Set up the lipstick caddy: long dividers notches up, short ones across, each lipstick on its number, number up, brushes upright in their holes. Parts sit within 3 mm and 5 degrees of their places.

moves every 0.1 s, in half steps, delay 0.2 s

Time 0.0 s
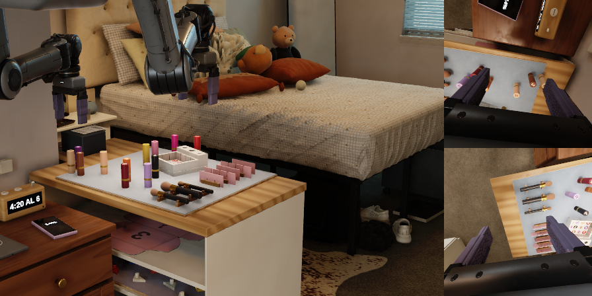C517 R487600684500600500423500564094e474566597 L392624729500600500423500564094e368578642

hold
B500500497
B501501490
B503503480
B504504470
B505505461
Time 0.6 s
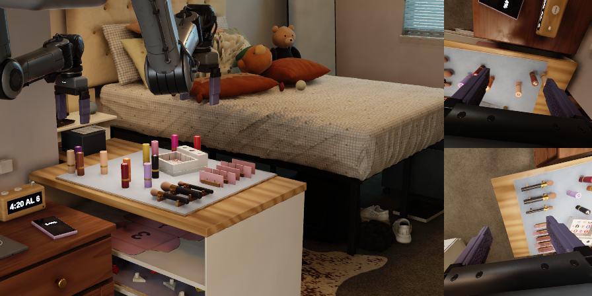C517 R489600682500600500425500566094e474566596 L396624730500600500425500566094e370578644

B506506452
B507507444
B507508438
B508509432
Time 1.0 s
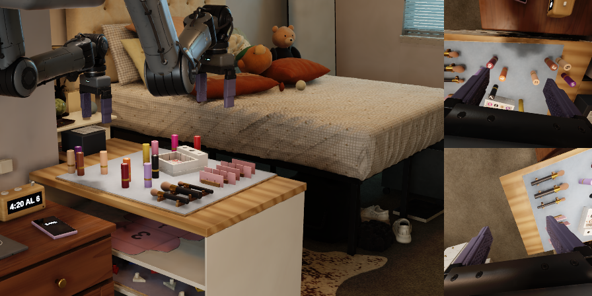C517 R502600673500600500435500576094e475566590 L417624734500600500435500576094e378578653

B509509428
B510509424
B510510422
B510510421
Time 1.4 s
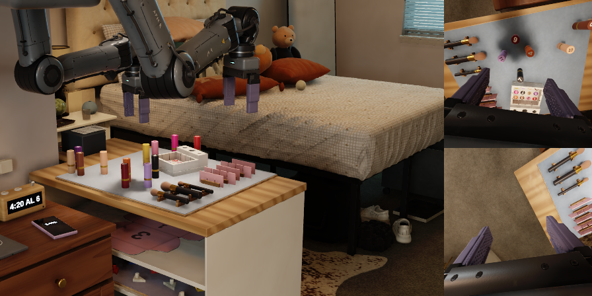C517 R519600656500600500453500588094e473566581 L449624734500600500453500588094e393578663

B509510422
B509510423
B509509426
B509508430
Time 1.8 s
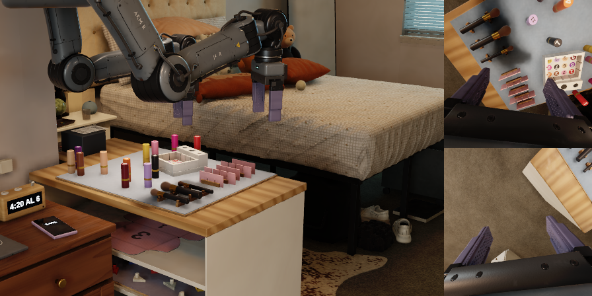C517 R532600634500600500476500597094e470566572 L483624726500600500476500597094e412578671

B508508436
B507507443
B506506451
B505505459
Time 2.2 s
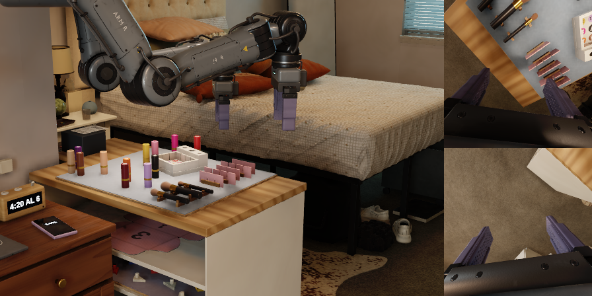C517 R538600613500600500496500600094e465566565 L509624714500600500496500600094e428578673

B504505468
B503503477
B501502487
hold
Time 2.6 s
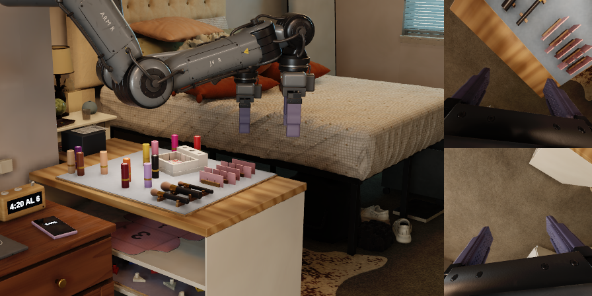C517 R540600603500600500506500600094e463566562 L521624705500600500506500600094e437578673

hold
hold
hold
hold
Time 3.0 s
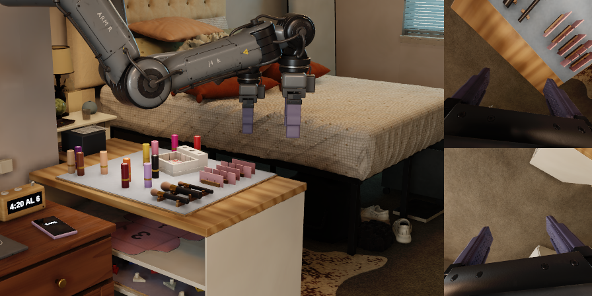C517 R540600602500600500507500600094e462566562 L522624705500600500507500600094e437578673

hold
R500508500e500508500 L500508500e500508500
R500524500e500524500 L500524500e500524500
R500538500e500538500 L500538500e500538500
R500542500e500542500 L500542500e500542500
R500534500e500538500 L500534500e500538500
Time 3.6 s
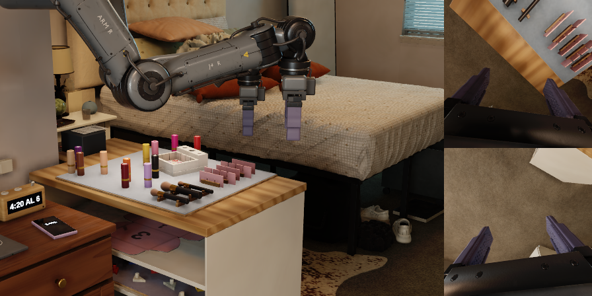C517 R540604602500600500507500600094e462570562 L522627705500600500507500600094e437582673

R500520500e500524500 L500520500e500524500
hold
hold
hold
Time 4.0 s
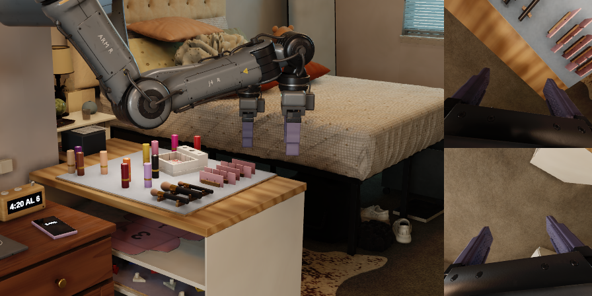C517 R540610602500600500507500600094e462576562 L522634705500600500507500600094e437588673

hold
hold
L493510511500506500460
L486520523500512500460
L475530539500518500460
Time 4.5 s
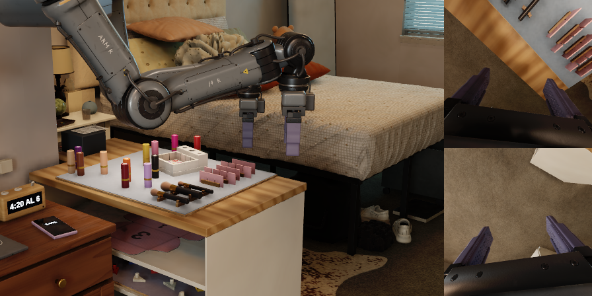C517 R540610602500600500507500600094e462576562 L522634705500600500508500600094e437588673

L470540554500526500500
L465550565500532500500
L461554570500534500460
L459556573500536500460
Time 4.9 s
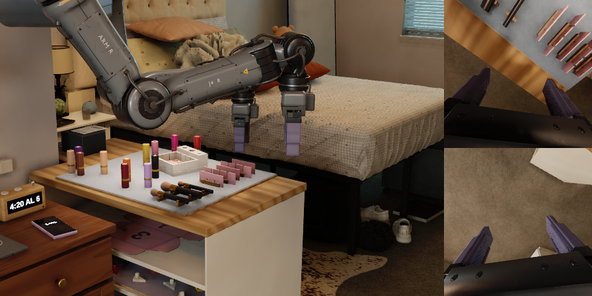C517 R540610602500600500507500600094e462576562 L516642715500600500524500597079e436588672

L460556572502536499466
L463550568502534499500
L466544559500530500500
L476534544500522500500
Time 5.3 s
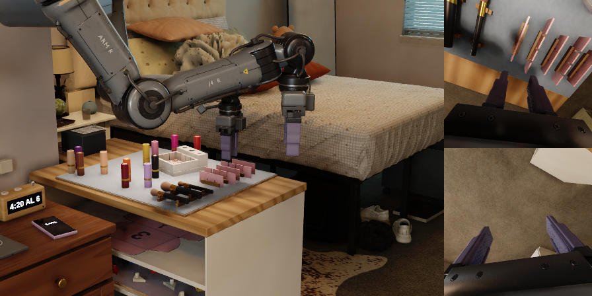C517 R540610602500600500507500600094e462576562 L507654731500600500549500587023e437587677

L483522530502514499500
L491510515
hold
L502500499500500500500
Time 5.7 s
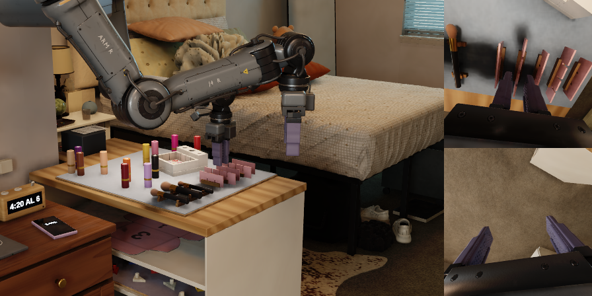C517 R540610602500600500507500600094e462576562 L502660739500600500562500579023e437587681

hold
L500504500
L500518500
L500534500
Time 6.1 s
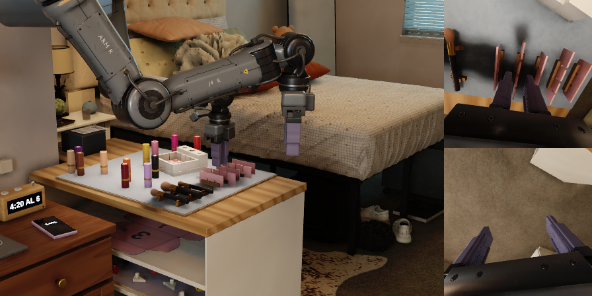C517 R540610602500600500507500600094e462576562 L502661739500600500562500578023e437587681

L500540500501500502500
L500534500501500502477
L500520500
hold
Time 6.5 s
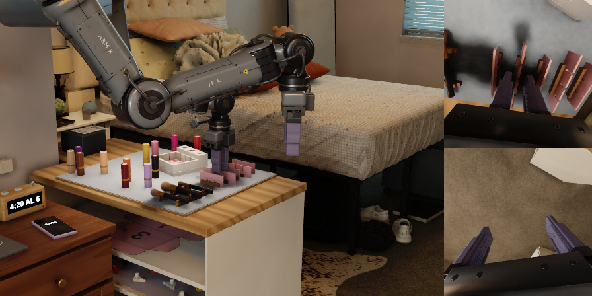C517 R540610602500600500507500600094e462576562 L502668740500600500562500578023e437586684

L500500500
hold
hold
L500498500
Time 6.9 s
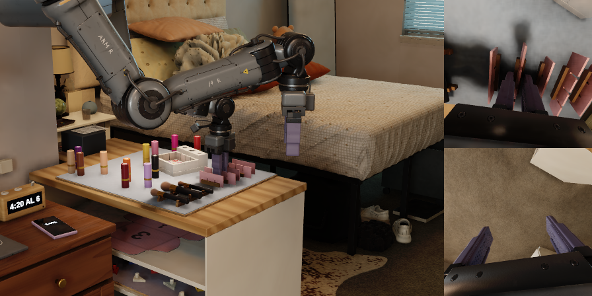C517 R540610602500600500507500600094e462576562 L503669740500600500562500578004e437586684

L500482500
L495462503
L474448519499504498500
L450444536497508499500
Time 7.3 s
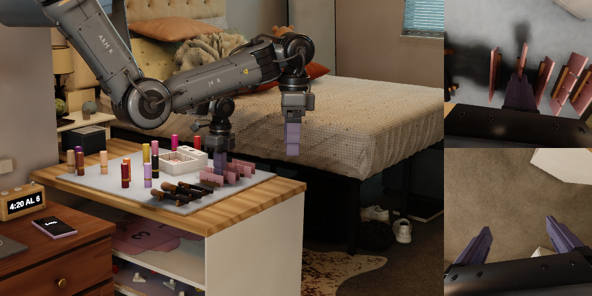C517 R540610602500600500507500600094e462576562 L502667740500600500562500579002e437587683

L425458554496514498500
L413478564496520498500
L408488568496520498500
L409488569496518498500
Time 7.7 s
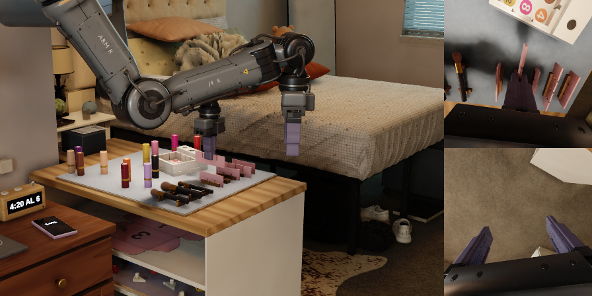C517 R540610602500600500507500600094e462576562 L490656749502600498568500573002e435587681

L413492564496520498500
L419496558498520497500
L441508542499512498500
L467518526
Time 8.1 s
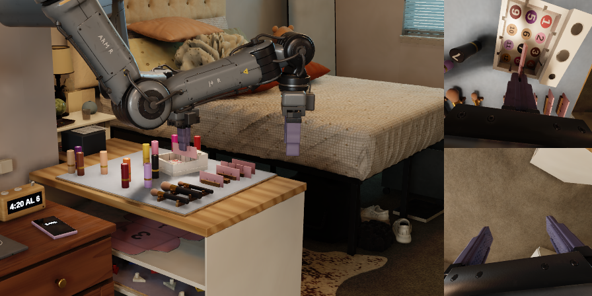C517 R540610602500600500507500600094e462576562 L470655763503600495579501562002e435586687

L486514511
L497506502
hold
hold
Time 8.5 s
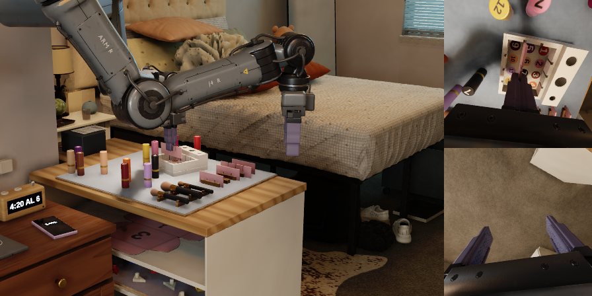C517 R540610602500600500507500600094e462576562 L463657768504600495581500559002e433585691

hold
L500504500
L502508499
L502508499
L500508500
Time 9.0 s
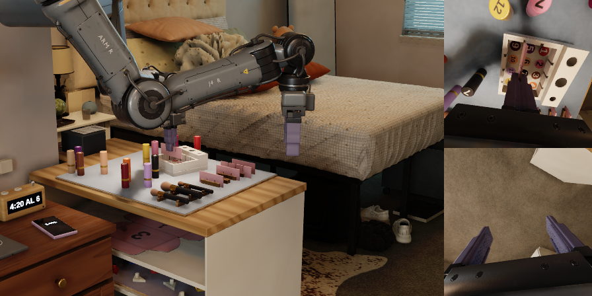C517 R540610602500600500507500600094e462576562 L463658768503600495581500559002e432585691

L498508504
L498506504
L499506503
L500508500
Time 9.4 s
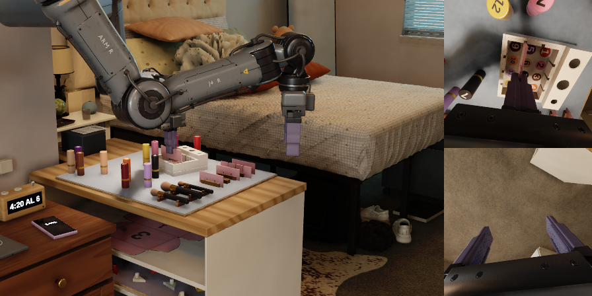C517 R540610602500600500507500600094e462576562 L463660768503600495581500559002e432585692

L500508500503500501500
L502506499505500504500
L502506499506500506500
L502508499508500505500
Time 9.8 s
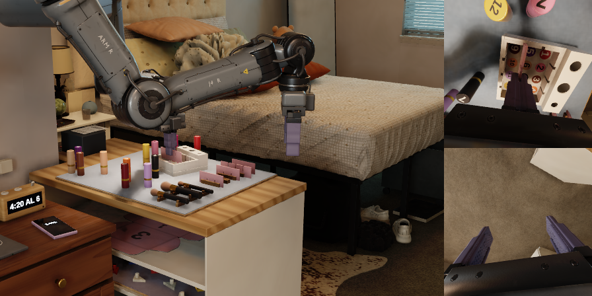C517 R540610602500600500507500600094e462576562 L463661769503600496581500559002e430585692

L502510499
L500510500
L500510500
L500510500
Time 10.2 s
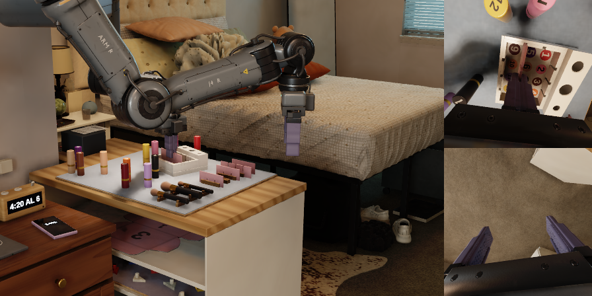C517 R540610602500600500507500600094e462576562 L463663768500600500581500559002e427585692

L500510500501500502500e501500497
L500510500
hold
L500502500
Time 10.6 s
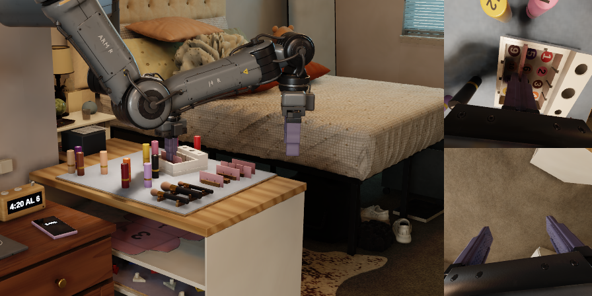C517 R540610602500600500507500600094e462576562 L463665768499600500581500559002e427585692

hold
hold
L500500500500500500512
hold
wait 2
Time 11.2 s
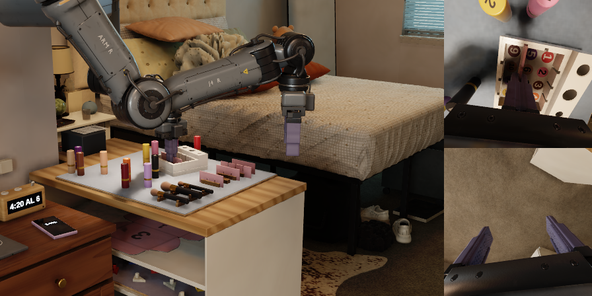C517 R540610602500600500507500600094e462576562 L463666768499600500580500559002e427585692

hold
hold
L500492500
L500476500
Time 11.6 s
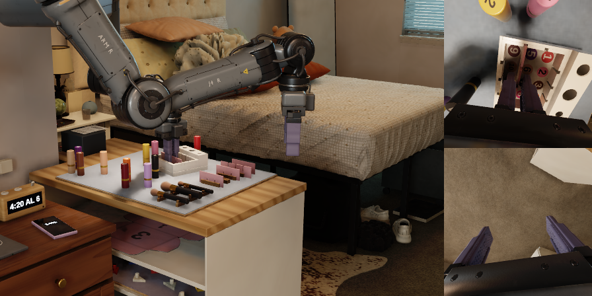C517 R540610602500600500507500600094e462576562 L463666768499600500581500559014e427585692

L512462497
L532452491
L560460486500494500509
R500500500 L584482480500486500500
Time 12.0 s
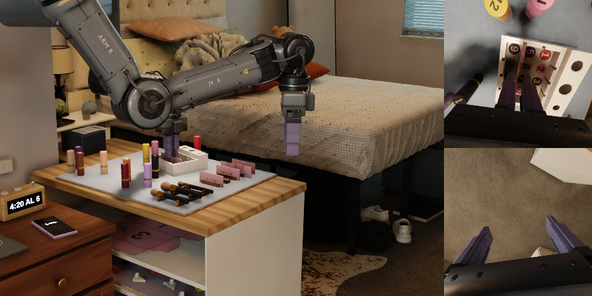C517 R540610602500600500507500600094e462576562 L465660768499600500580500559014e430585689

L598500476499482498500
L601510476499482498500
L601514476500484500500
L601512476500486500500
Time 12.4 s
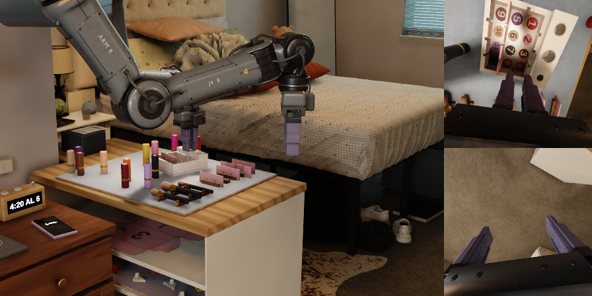C517 R540610602500600500507500600094e462576562 L484656763500600500574500567023e437585691

L597512477500486500500
L589510479500486500500
L572508483499488498500
L553506486501492497500
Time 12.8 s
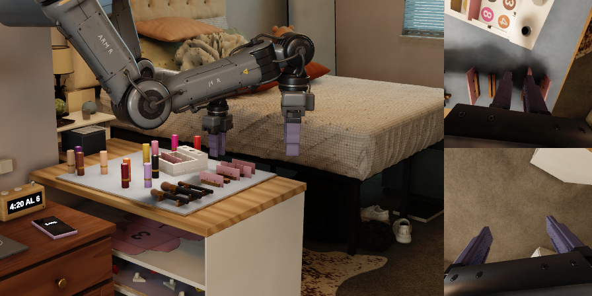C517 R540610602500600500507500600094e462576562 L506659758499600500566500575023e447582696

L531504492502496499500
hold
hold
hold
